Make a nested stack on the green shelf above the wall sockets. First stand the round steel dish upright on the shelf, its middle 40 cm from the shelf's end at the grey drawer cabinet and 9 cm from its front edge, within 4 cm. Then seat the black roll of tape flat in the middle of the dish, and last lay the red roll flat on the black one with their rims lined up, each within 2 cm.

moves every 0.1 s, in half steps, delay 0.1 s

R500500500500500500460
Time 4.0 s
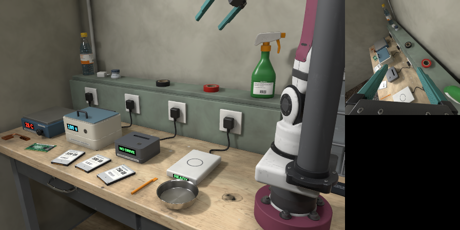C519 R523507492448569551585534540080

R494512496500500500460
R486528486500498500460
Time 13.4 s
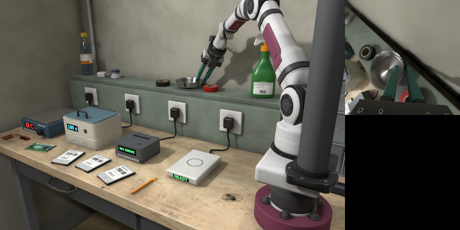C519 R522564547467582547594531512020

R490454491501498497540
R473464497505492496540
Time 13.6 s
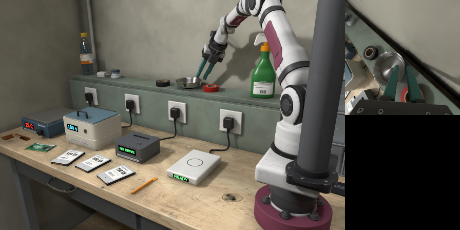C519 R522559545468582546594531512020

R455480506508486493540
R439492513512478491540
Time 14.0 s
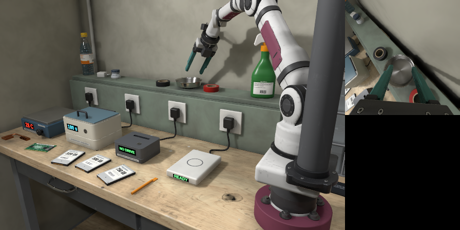C519 R511555547466581548594524526066

R424500521517472487500
R424500521517470487500
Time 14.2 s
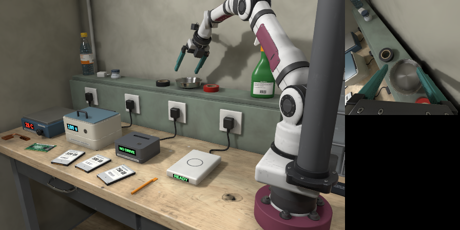C519 R503555549466580549591517537080

R426502520517470487500
R431510520517474489500
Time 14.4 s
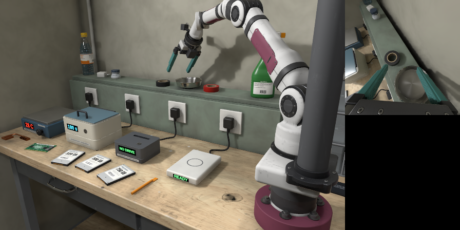C519 R495555551464579550587510548080

R440518521514478492500
R459526520509486496500
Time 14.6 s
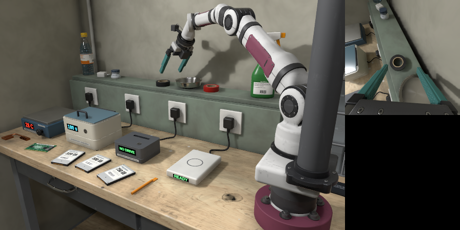C519 R487556553463578551583503556080

R476532516506492498500
R488522509
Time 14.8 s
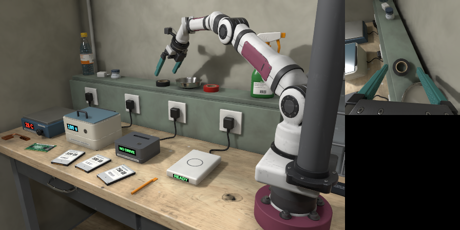C519 R484560554462577551580500559080

hold
hold
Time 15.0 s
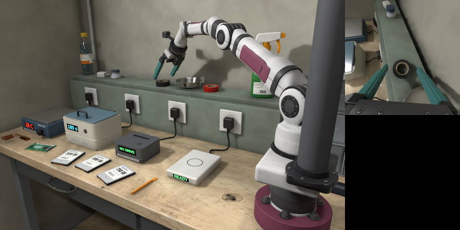C519 R483562555462577551580500560080

hold
R497516508
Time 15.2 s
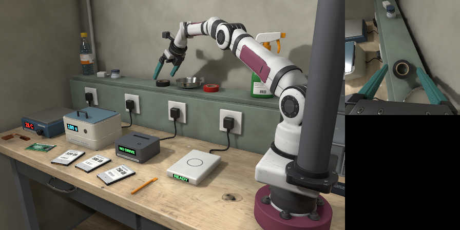C519 R483561555461577551580500560080

R492532512
R492534512
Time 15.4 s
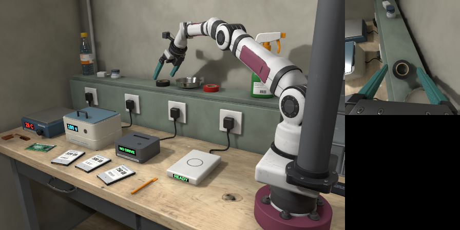C519 R482564556462577551580500560080

R493528509
R496516506
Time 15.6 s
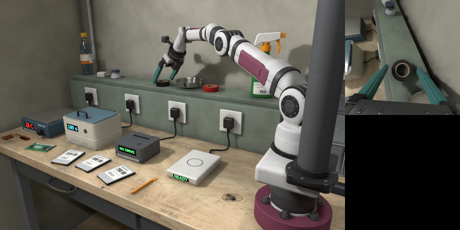C519 R481568557462577551580500560080

hold
hold
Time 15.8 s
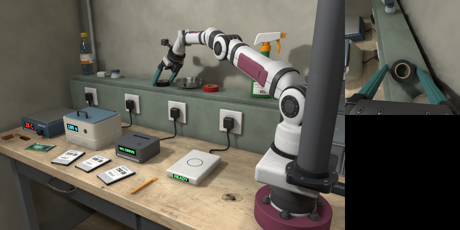C519 R481569558461577551580500560080

R500500500500500500470
hold
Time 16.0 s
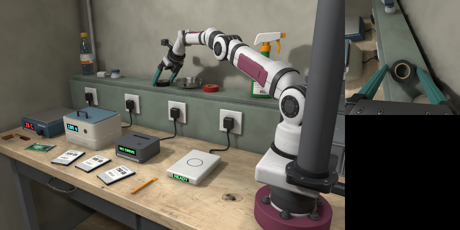C519 R481569558461577551580500560080

hold
hold
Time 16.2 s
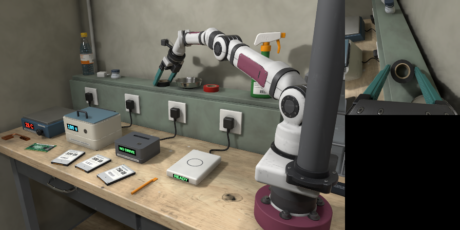C519 R481569558461577551580500560060

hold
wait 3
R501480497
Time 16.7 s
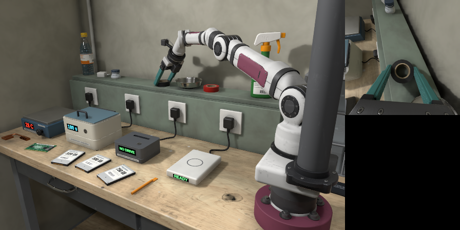C519 R481569558461577551580500560060

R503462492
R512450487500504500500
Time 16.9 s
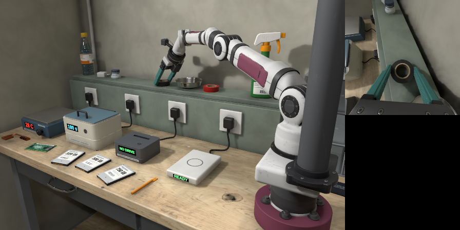C519 R481566557461577551580500560060

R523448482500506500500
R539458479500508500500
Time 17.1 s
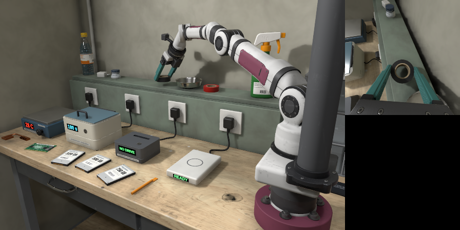C519 R483560556462576552581500559061

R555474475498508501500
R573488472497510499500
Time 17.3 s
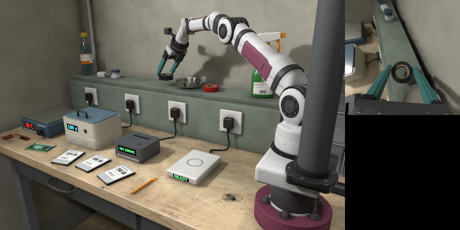C519 R487556553463576554583500557061

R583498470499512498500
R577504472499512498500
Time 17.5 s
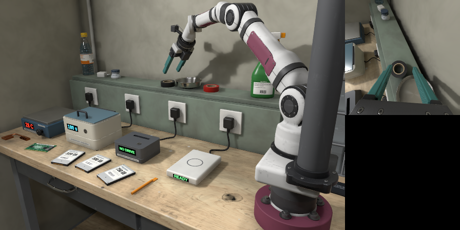C519 R496555550465576555585500553050

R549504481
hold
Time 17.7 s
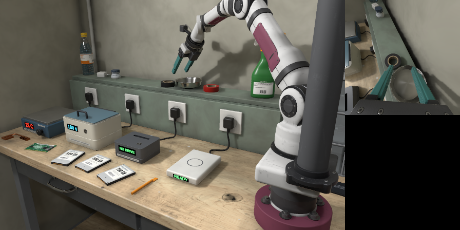C519 R504555548467576557587500550050

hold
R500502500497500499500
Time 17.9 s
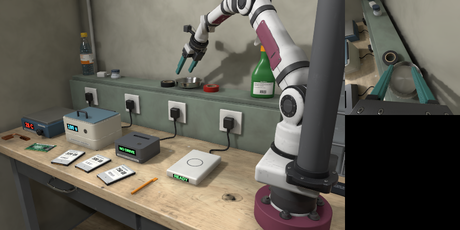C519 R504556547468576556587500550050

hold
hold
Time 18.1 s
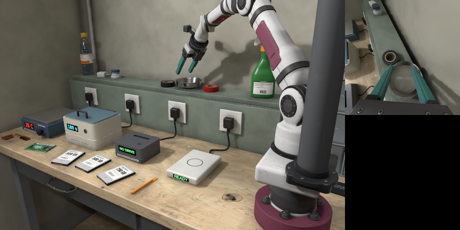C519 R505556547468577556587500550050

R486504503500492500530
R471508509500482500500
